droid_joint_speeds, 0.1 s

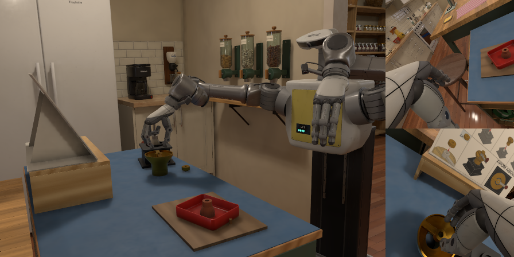R joints 78 72 -69 118 60 -87 90, 670 -307 114, 0 0 -100, 90 -43 0, 32, tips 15 26 134, 25 75 135, 7 74 135, -11 43 71. L joints 81 78 -53 135 75 -100 92, 559 272 211, 0 0 -100, -94 -35 0, 104, tips 9 10 133, 25 -112 135, 6 -113 135, -11 -113 131. Torso joints 539. Base. Camera 1326 688 390, -63 -76 -18, -77 64 -4

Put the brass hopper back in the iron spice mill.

[-0.17, -0.07, -0.07, 0.01, -0.20, 0.04, 0.17, 0.69, 0.000, 0.000, 0.000, 0.000, 0.000, 0.000, 0.000, 0.000, 0.000, 0.000, 0.000, 0.000, 0.00, -0.01, 0.00, -0.01, 0.00, 0.00, 0.00, 0.00, 0.000, 0.000, 0.000, 0.000, 0.000, 0.000, 0.000, 0.000, 0.000, 0.000, 0.000, 0.000, -0.001, 0.000, 0.000, 0.00]
